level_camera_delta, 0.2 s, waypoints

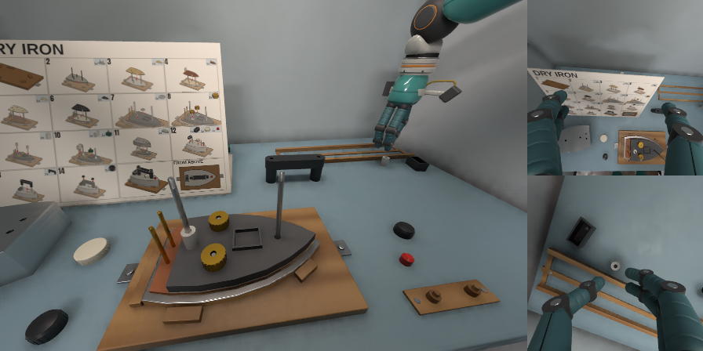R 315 162 424, 0 100 0, -78 0 -62, 28, tips 0 -23 146, 12 22 147, -12 22 147. L -241 -176 312, -1 86 51, 99 -6 13, 126, tips 0 75 145, 12 -74 147, -12 -74 147. Base. Head -8 32. Camera 226, 0 53 85, 100 0 0

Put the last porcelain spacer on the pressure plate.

R504500502500500500499t500500500i500499499m500499500 L500500500 B500500500 E495495
